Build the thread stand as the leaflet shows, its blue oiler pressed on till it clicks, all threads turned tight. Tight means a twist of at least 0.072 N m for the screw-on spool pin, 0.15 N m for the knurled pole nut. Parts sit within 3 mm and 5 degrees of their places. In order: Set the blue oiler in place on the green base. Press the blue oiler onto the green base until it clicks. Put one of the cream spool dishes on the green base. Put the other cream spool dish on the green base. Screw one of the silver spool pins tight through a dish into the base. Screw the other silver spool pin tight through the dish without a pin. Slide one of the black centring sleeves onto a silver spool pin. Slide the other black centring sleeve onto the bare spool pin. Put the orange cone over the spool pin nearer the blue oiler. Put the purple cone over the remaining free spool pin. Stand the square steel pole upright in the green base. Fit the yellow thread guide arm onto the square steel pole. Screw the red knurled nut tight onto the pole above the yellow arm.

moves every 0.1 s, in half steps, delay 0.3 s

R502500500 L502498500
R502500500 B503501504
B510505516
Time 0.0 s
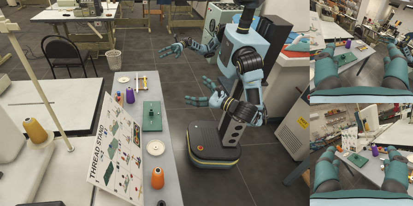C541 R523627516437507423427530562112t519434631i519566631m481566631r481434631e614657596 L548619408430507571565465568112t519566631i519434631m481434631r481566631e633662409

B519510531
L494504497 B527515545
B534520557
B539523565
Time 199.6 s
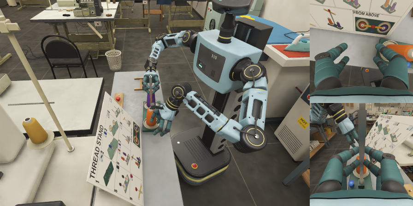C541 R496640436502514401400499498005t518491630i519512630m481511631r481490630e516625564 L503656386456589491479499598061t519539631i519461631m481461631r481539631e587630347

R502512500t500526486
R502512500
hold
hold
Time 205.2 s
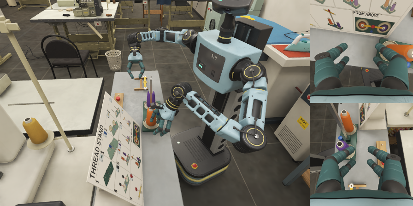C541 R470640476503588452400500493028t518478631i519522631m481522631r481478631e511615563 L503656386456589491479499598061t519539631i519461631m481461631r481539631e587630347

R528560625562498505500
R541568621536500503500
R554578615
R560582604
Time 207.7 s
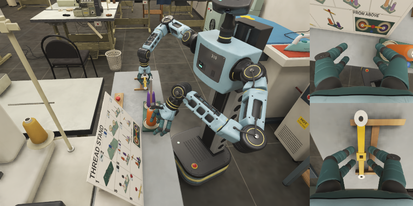C541 R483683519500600500400500492023t518481631i519520631m481519631r481481631e526598575 L503656386456589491479499598061t519539631i519461631m481461631r481539631e587630348

Rt500505500i500496500m500494500r500505500
Rt500505500i500496500m500494500r500505500
Rt500505500i500496500m500499499r500499500
Rt500503498i500496498m500493497r500505498
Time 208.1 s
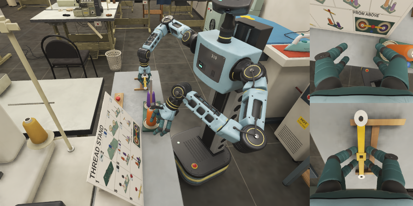C541 R483683519500600500400500492014t518486631i519516631m481514632r481485631e526598575 L503656386456589491479499598061t519539631i519461631m481461631r481539631e587630348

Rt500509495i500487494m500483492r500515493
Rt500514492i500478489m500475487r500523488
Rt500515493i500477489m500474487r500524488
hold
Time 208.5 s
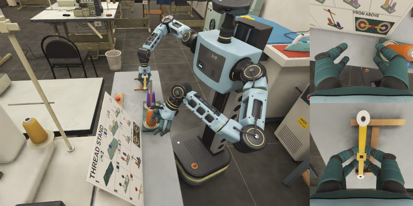C541 R483683519500600500400500492011t518488631i519515631m481513632r481486631e526598575 L503656386456589491479499598061t519539631i519461631m481461631r481539631e587630348

hold
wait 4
R503476494
R506446489
R509408477
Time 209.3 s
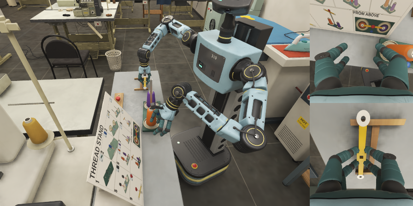C541 R483683519500600500400500492008t518489630i519513630m481511631r481487630e526598575 L503656386456589491479499598061t519539631i519461631m481461631r481539631e587630348

R515380468
R518362456500502500500
R522354447
R523354437
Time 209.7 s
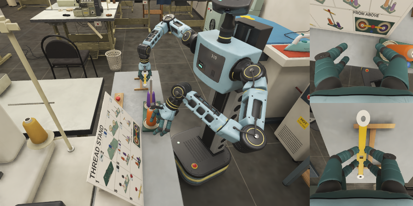C541 R484669516500600500400500492008t518489630i519513630m481511631r481487630e528595576 L503656386456589491479499598061t519539631i519461631m481461631r481539631e587630348

R524358433e425568461
R524374429e404576434
R524388429e400554421
R523400425500502498500e405510416
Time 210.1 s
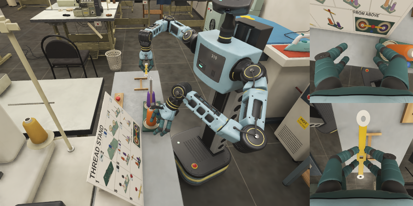C541 R487644506500600500400500493008t518489630i519513630m481511631r481487630e522600573 L503656386456589491479499598061t519539631i519461631m481461631r481539631e587630348

R524404415e415460415 Le500502500
R526404405e426428409
R528406389e434410400
R528412375e446400387
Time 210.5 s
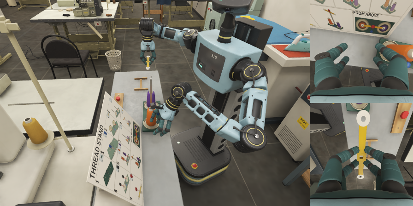C541 R492624490500600500400500494008t518489630i519513630m481511631r481487630e506604560 L503656386456589491479499598061t519539631i519461631m481461631r481539631e587630348

R528424363500502500500e464388382
R525438354e485382379
R518456347e500392375
R510476346498502502500e505422369
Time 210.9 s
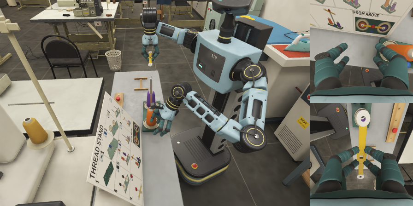C541 R496609468501600501400501494008t518489630i519513630m481511631r481487630e495587540 L503656386456589491479499598061t519539631i519461631m481461631r481539631e587630348

R500506359e502462377
R493534380e497494394
R491548422496500501500
R496550461
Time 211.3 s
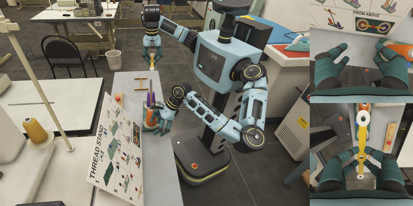C541 R497605445500600502400501495008t518489630i519513630m481511631r481487630e495572518 L503656385456589491479499598061t519539631i519461631m481461631r481539631e587630348

R500536488
Rt500513494i500478489m500475486
hold
hold
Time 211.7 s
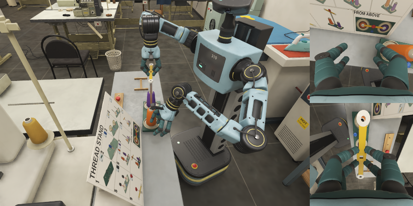C541 R496613435500600501400500495008t518489630i519513630m481511631r481487630e494574509 L503656385456589491479499598061t519539631i519461631m481461631r481539631e587629348

hold
R502500502500498502500
R501504506499492504500
R499508506499490504500
R499512504
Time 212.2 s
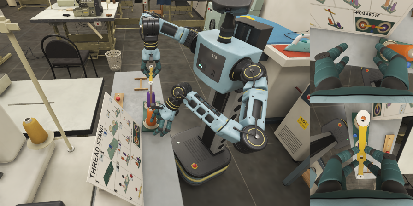C541 R496614435499600500400499495008t518489630i519513630m481511631r481487630e494574510 L503656385456589491479499598061t519539631i519461631m481461631r481539631e587629348

R502512502
R502512502
R502512502
R502512502
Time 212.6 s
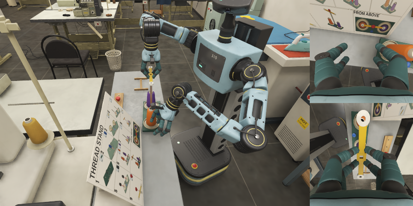C541 R496616435498600500400498491008t518489630i519513630m481511631r481487630e494575510 L503656385456589491479499598061t519539631i519461631m481461631r481539631e587629348

R502512502
R502512502
R502512502
R502512502
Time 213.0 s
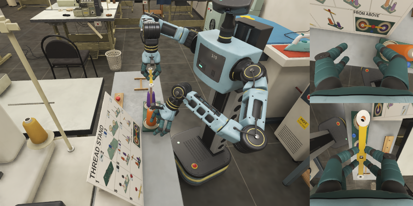C541 R496618435498600500400498491008t518489630i519513630m481511631r481487630e493576511 L503656385456589491479499598061t519539631i519461631m481461631r481539631e587629348

R502508502
R502504502
hold
hold
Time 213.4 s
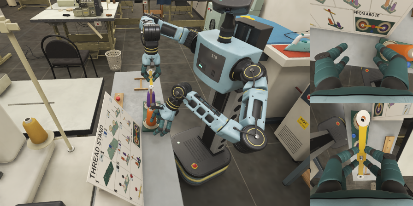C541 R496620435498600500400498491008t518489630i519513630m481511631r481487630e493577511 L503656385456589491479499598061t519539631i519461631m481461631r481539631e587629348

R502500502
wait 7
Rt500509497i500484493m500481491r500516493
Rt500503499i500495498m500494498r500505498
R500502500t500499500i500501500m500501500r500499500
R500504500t500497500i500504500m500504500r500497500
Rt500495500i500505500m500506500r500495500
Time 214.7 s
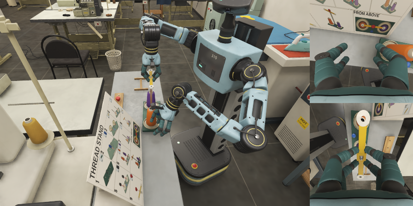C541 R496620435498600500400498491009t518488630i519513630m481511631r481486631e493577511 L503656385456589491479499598061t519539631i519461631m481461631r481539631e587629348

Rt500490500i500510500m500511499r500491500
Ri500506500r500493500
Rt500495500m500506499r500496500
Rm500502500
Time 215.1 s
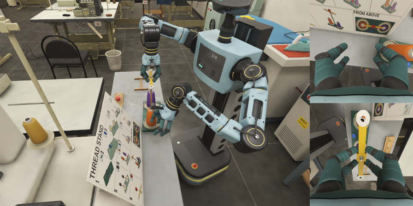C541 R495621435498600500400498491020t518483631i519519630m481517631r481482631e493577511 L503656385456589491479499598061t519539631i519461631m481461631r481539631e587629348

hold
R502498502
Rm500499500
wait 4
R502500502
hold
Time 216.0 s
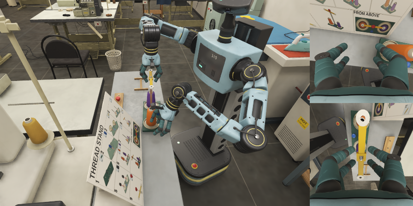C541 R496620435498600500400498491029t518478631i519522630m481523631r481478631e493577511 L503656385456589491479499598061t519539631i519461631m481461631r481539631e587629348

hold
R502478502m500499500r500501500
R500454502t500503500i500495499m500494499r500506499
R484438502t500499500i500501500m500499500r500499500
R463442503t500503500i500495499m500494499r500505499
R432472508t500499501i500502501m500502501r500498501
R405510515i500501501
R387548524
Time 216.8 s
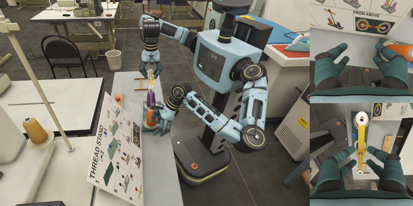C541 R493612435498600500400498491026t518478631i519521630m481520631r481480630e494575510 L503656385456589491479499598061t519539631i519461631m481461631r481539631e587629348

R384574532500496500500m500502500e485538518
R389590541500480502500
R394598547500462502500
R401604554500444502500
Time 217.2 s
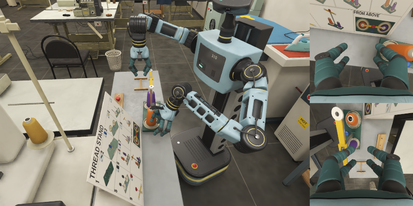C541 R475617438499600500400499490027t518478631i519522631m481521631r481479631e492579511 L503656385456589491479499598061t519539631i519461631m481461631r481539631e587629348

R407608557500434500500
R416612563500428500500
R424614568500426500500e496552530
R435618573500426502500e497546532
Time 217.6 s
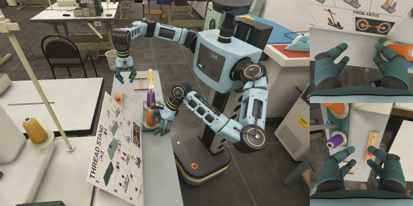C541 R459632446500600500405500467028t518478631i519522631m481522631r481479631e490588516 L503656385456589491479499598061t519539631i519461631m481461631r481539631e587629348

R444618577500428502500
R461610573500438502500
R477598563500450500500
R490578541500468500500
